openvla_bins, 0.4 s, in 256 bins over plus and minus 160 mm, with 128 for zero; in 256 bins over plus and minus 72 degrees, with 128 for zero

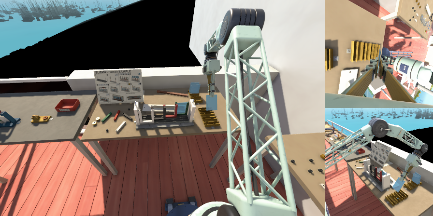R 376 -104 948, 5 100 8, 5 7 -100, 3. Base. Camera 783, 0 -72 -69

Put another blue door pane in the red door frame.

105 81 76 134 128 128 1 128 128 128
